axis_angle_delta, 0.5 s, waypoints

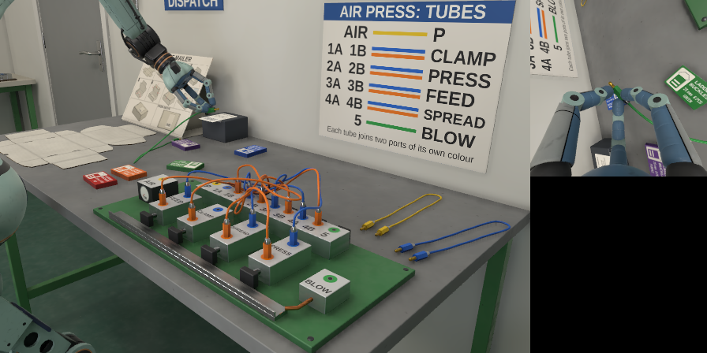R 551 -193 157, 22 -70 -68, -22 65 -73, 11, tips 0 -17 147, 10 7 145, -10 5 145. Base. Camera -435 -1025 406, 79 51 -34, 54 -84 0

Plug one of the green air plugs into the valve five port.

position: 0.0 0.0 0.0; gripper: 0.0; thumb: 0.0 0.0 0.0; index: -1.1 -0.2 -0.5; middle: 1.1 -0.2 -0.5
base: -0.3 -1.4 0.0
